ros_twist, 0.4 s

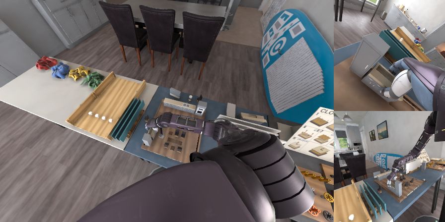R 405 -64 71, 0 0 -100, 68 73 0, 33, tips 13 16 104, 20 62 105, 6 61 105, -9 36 47, -18 35 43. Base. Head -25 58. Camera 113 -31 748, 48 -22 -85, -42 -91 0

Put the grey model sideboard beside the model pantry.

twist: {linear: {x: 0.000, y: 0.000, z: -0.005}, angular: {x: 0.00, y: 0.00, z: 0.00}}
gripper: {position: 0.045}
thumb: {thumb_x: -0.003, thumb_y: -0.048, thumb_z: 0.005}
index: {index_x: 0.003, index_y: 0.035, index_z: 0.003}
middle: {middle_x: 0.000, middle_y: 0.033, middle_z: 0.003}
ring: {ring_x: 0.001, ring_y: 0.001, ring_z: 0.004}
little: {little_x: -0.001, little_y: 0.000, little_z: 0.002}
cmd_vel: {linear: {x: 0.000, y: 0.000}, angular: {z: 0.000}}
head: {pan: 0.00, tilt: 0.00}
